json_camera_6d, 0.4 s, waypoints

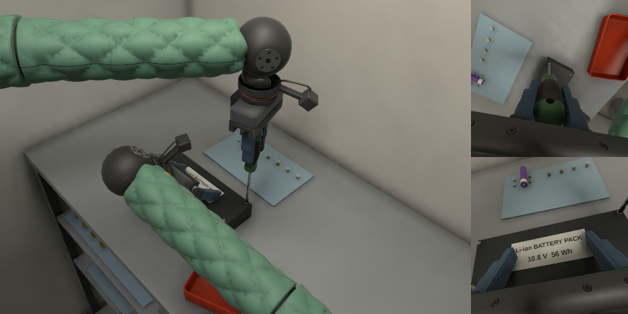R -82 53 899, 50 14 85, 72 49 -50, 100. L 33 -13 771, -4 74 67, -50 56 -65, 32. Base. Camera 698, 4 -74 -67
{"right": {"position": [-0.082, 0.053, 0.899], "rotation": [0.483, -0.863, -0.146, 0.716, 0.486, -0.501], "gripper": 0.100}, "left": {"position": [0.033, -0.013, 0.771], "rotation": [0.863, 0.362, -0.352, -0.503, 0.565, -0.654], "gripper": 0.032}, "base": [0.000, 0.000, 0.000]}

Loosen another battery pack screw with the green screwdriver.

{"right": {"position": [-0.082, 0.056, 0.902], "rotation": [0.486, -0.862, -0.141, 0.717, 0.486, -0.500], "gripper": 0.100}, "left": {"position": [0.033, -0.012, 0.776], "rotation": [0.919, -0.237, 0.316, 0.393, 0.630, -0.670], "gripper": 0.000}, "base": [0.000, 0.000, 0.000]}
